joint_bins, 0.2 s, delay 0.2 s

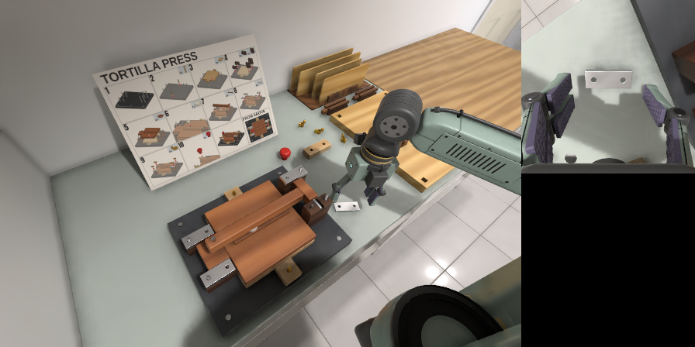R joints 89 105 -67 131 117 -96 -122, 533 -107 935, 0 0 -100, 21 98 0, 79. Torso joints 597. Base. Camera 261 218 1444, 60 -19 -78, -26 -96 3

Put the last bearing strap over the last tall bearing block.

128 127 120 132 122 134 129 168 128 128 128 128
